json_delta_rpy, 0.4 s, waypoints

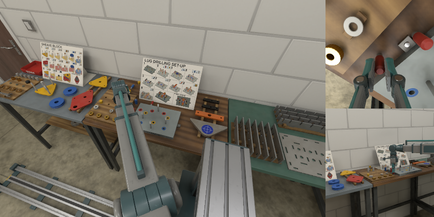R 397 -466 49, 0 0 -100, -71 -70 0, 15. Base. Camera -21 93 786, 20 -67 -72, -96 -29 0

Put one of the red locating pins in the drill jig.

{"arm": {"position": {"x": -58.8, "y": 13.2, "z": 42.1}, "rotation": {"roll": 0.0, "pitch": 0.0, "yaw": -4.9}, "grip": 0.08}}
